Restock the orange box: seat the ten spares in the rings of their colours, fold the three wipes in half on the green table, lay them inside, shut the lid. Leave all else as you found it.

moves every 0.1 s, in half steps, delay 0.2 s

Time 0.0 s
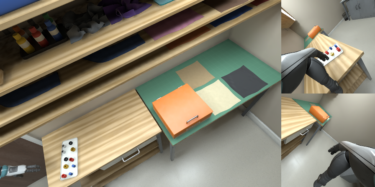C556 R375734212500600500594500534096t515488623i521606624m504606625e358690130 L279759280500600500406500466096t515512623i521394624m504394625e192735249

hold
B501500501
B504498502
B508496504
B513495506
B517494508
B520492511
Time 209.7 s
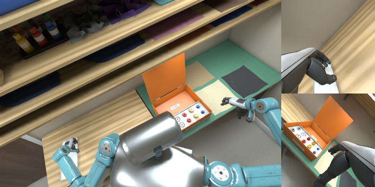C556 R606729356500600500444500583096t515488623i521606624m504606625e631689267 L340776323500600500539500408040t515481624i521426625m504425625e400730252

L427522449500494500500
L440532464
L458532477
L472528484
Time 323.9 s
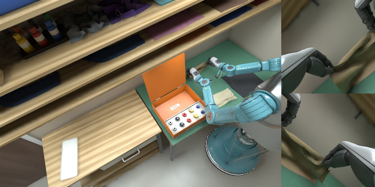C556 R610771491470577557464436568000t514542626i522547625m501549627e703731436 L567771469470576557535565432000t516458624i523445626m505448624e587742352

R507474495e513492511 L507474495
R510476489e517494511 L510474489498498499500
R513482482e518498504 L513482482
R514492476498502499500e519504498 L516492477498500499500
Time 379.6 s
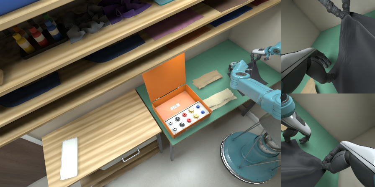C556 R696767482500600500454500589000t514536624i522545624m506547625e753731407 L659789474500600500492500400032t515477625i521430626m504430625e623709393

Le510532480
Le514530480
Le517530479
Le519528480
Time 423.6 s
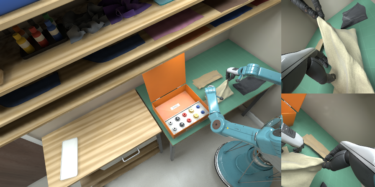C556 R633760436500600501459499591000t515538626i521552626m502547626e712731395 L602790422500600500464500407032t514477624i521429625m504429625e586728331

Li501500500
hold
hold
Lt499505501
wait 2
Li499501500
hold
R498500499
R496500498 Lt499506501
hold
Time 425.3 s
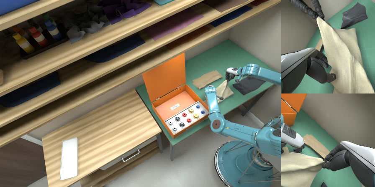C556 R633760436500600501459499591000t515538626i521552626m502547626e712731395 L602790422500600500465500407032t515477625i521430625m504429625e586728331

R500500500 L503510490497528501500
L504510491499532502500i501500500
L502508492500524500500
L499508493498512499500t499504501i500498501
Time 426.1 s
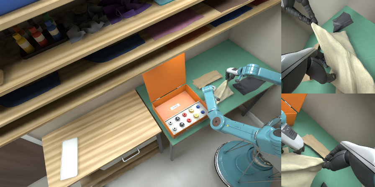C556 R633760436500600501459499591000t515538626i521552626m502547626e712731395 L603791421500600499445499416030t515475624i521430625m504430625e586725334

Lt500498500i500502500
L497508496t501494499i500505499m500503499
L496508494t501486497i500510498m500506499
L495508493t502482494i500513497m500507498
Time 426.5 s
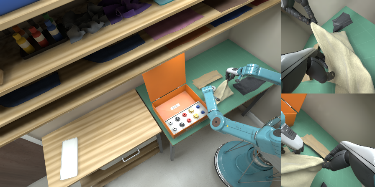C556 R633760436500600501459499591000t515538626i521552626m502547626e712731395 L603791421500600500445500417022t515470623i521434624m504433625e586726333

L496508494t502483494i499510497m500506498
L496506494t501489496i499507498m500506499
L494504490
L494506490t501492497i500507498m500503500
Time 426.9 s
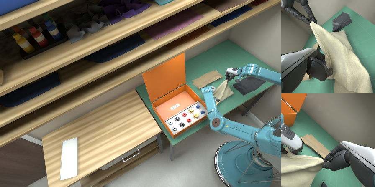C556 R633760436500600501459499591000t515538626i521552626m502547626e712731395 L602791420500600500445500417001t517457620i521444622m504439623e586726333

L493508492t501491497i500509498m500503500
L494508490t501491497i500510497m500503500
L492510489t501491497i500511497m500503500
L493510488t502491497i499512496m500503499
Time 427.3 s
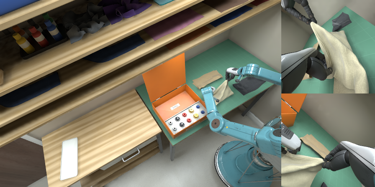C556 R633760436500600500459499591000t515538626i521552626m502547626e712731395 L601791419500600500445500417000t516454619i521442624m504444623e585726331

L493512488m500503499
L492512489t502491496i499513495m501504499
Lt502491496
L493510492
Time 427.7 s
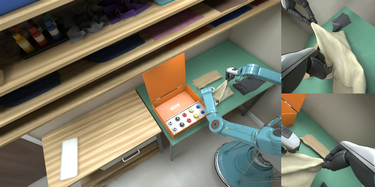C556 R633760436500600500459499591000t515538625i521552626m502547626e712731395 L601791418500600501445501417000t515453620i520442624m504446623e584727330

Lt502490496i499514495m500503499
hold
hold
Li499515495m500504499
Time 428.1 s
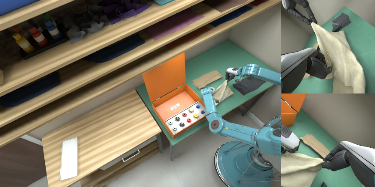C556 R633760436500600501459499591000t515538626i521552626m502547626e712731395 L601791418500600500445501417000t515453620i521443625m504447624e584727330

Lt502489495m500504498
hold
Lt502488495i500515494m500504498
hold
L495512493i499515494
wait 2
Lt502488495
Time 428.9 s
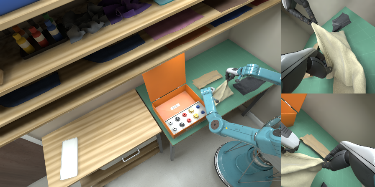C556 R633760436500600501459499591000t515538625i521552626m502547626e712731395 L601791418500600501445501417000t516452621i522443625m504447623e584727330

hold
hold
Li499516494
Lm500505498
hold
hold
Lt502487494
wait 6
R504500497 L493504492496494503500
R508498493 L492494489496488503500
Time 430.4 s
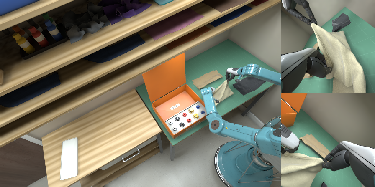C556 R633760436500600501459499591000t515538625i521552626m502547625e712731395 L601791418501600500445501417000t515453621i521443625m504448624e584727330

R513496486498500499500 L491478487499480502500
R518494482 L491466487499474502500
R518496478 L494462486499470502500i499516493
R516498477 L494460486500470500500
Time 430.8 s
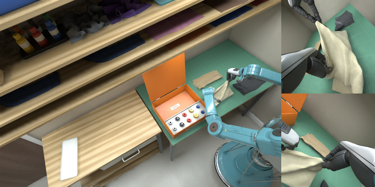C556 R635759433500600500458500591000t515538625i521552626m502547625e714732394 L599787415499600499456499410000t515453621i520444625m504448624e581728325

R516498477500502500500 L495460482500472500500
R515496478 L497460483500472500500
R516498477 L498460481500472500500m501504498
R514498476 L499460479500472500500
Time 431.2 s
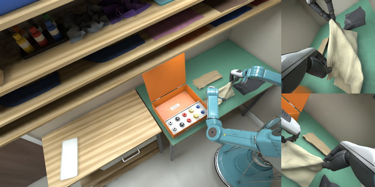C556 R638759429500600500459500591000t515538625i521552626m502547626e716734393 L598779412499600499473499404000t515452621i519444625m504449623e579729320

R514498476 L501464476498472499500
R514498476 L503466477498472499500
R516498477 L503466475500470500500
R515498478 L506468474500470500500
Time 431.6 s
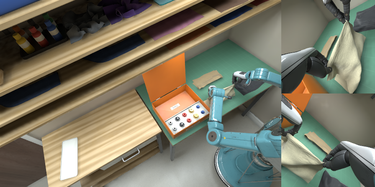C556 R641758424500600500459500591000t515541625i521552626m504543623e719735391 L598771408500600499494499400000t515453621i519444625m504449623e578731316

R514498476 L510470471500470500500
R514498476 L511472470500470500500
R516498477 L514476467500470500500
R515500478 L514478467500472500500
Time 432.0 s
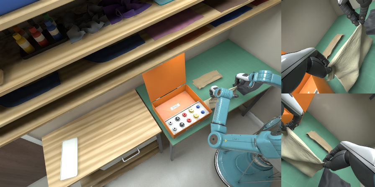C556 R645757418500600500459500591000t515541625i521552626m504543623e722737388 L600763401500600499518499402000t515453621i519444625m504449623e580734312

R512500479 L515484469498476499500
R511500483e510500498 L512486475497480501500
R509500487 L510492480497486501500
R506500492 L507494486500490500500
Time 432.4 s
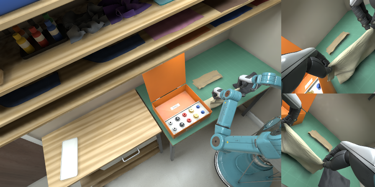C556 R647757414500600500459500591000t515541625i521552626m504543623e725738387 L603760395501600499536499407000t515453621i519444625m505449623e584736310

R504500495 L504498491500494500500
hold
hold
hold
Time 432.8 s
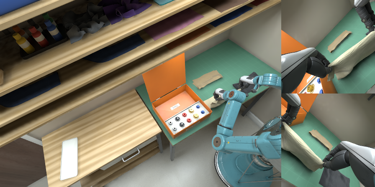C556 R648757412500600500459500591000t515541625i521552626m504543623e725738386 L605759393500600499541499409000t515453621i519444625m505449623e585737310

L497500501
hold
R500502500 L500502500
R503506495 L504504495
R508512488500502500500 L512510490
R511518483 L517514484502502501500
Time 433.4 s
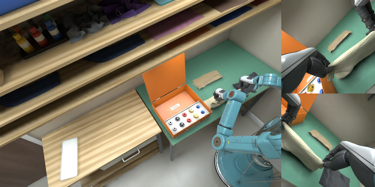C556 R648757412500600500459500591000t515541625i521552626m504543623e725738386 L605759393500600498541498409000t515453621i519444625m505449623e585737310

R512522479 L517518479
R512524479 L515522478
R511528481 L511526481
R509528482 L509528487
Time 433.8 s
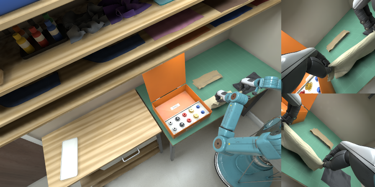C556 R650761409500600500460500592000t515541625i521552626m504543623e728740384 L607761390500600499540499408000t515453621i519444625m505449623e586739306

R505526489 L502526496
R496522507 L494520513e493496501
R488518521 L486514524e492494512
R484512528 L483510530
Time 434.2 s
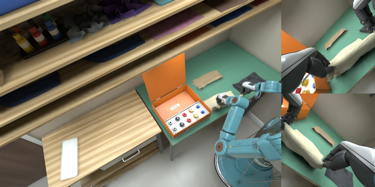C556 R652766406500600500460500592000t515541625i521552626m504543623e731741380 L609767387500600499540499408000t515453621i519444625m505449623e587740302

R484512528 L484512528
R484514528 L485514526
R487518527 L486518524
R488520525 L486520524
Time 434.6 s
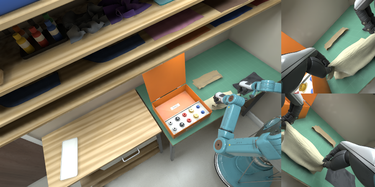C556 R649770411500600500460500592000t515541625i521552626m504543623e729740382 L606770393500600499540499408000t515453621i519444625m505449623e587739306

R486520524 L487520522
R486522524 L487522522
R487524522 L488522521
R489526522e493496510 L488524521
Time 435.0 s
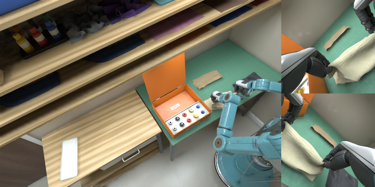C556 R646774417500600500460500592000t515541625i521552626m504543623e727740383 L603774398500600499540499408000t515453621i519444625m505449623e587738309

R491524518 L489524519502500501500
R492522516 L490522515
R492520512 L493518510
R496516509 L496514507
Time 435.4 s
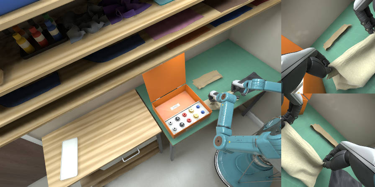C556 R644779420500600500460500592000t515541625i521552626m504543623e725739384 L601779402500600499540499408000t515453621i519444625m505449623e588738310

R497510505 L497510505
hold
hold
hold
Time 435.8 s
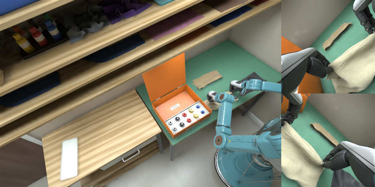C556 R642782423500600500460500592000t515541625i521552626m504543623e724739384 L600782404500600500540500408000t515453621i519444625m505449623e588738311

R502492496 L502492496
R504480491 L503480490
R507468486 L505468485
R509460482 L507460481
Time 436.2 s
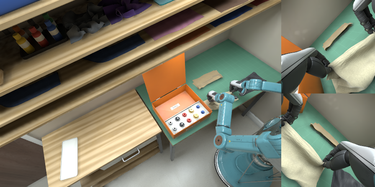C556 R643780422500600500460500592000t515541625i521552626m504543623e724739384 L600780403500600500540500408000t515453621i519444625m505449623e588738311

R508456479 L508456479
R509456478 L507456477
R510458476 L510458476e486494493
R511458474 L511458474
